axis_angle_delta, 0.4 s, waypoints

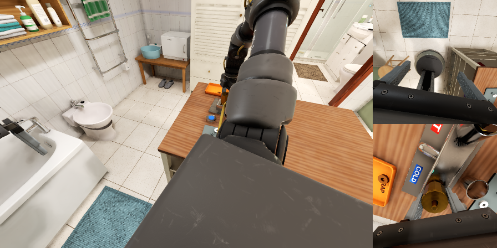R 236 -737 89, 0 0 -100, -75 66 0, 51. L 457 10 285, 0 0 -100, 0 -100 0, 110. Base. Head -59 46. Camera 91 -69 543, 36 -60 -72, -86 -52 0

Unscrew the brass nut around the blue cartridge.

right position: -0.1 -0.1 0.0; rotation: 0.00 0.00 1.00 13.7; gripper: 4.1
left position: 0.0 0.0 0.0
base: 0.0 0.0 0.0
head: 0.5 -0.1
